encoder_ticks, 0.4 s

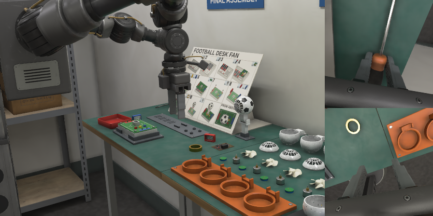R joints 117 41 -125 132 -65 4 -4, 409 -281 152, 0 0 -100, -1 -100 0, 50. L joints 86 16 -129 34 -62 30 124, 675 351 15, 0 0 -100, -13 99 0, 26. Torso joints 727. Base. Camera -32 -1339 469, 34 91 -25, 93 -37 -6
3379,2510,628,3546,1314,2099,2007,50,3030,2224,584,2431,1337,2388,3463,26,727,0,0,2048

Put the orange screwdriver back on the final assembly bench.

3379,2510,628,3547,1313,2099,2008,50,3030,2223,583,2429,1337,2389,3463,45,727,0,0,2048
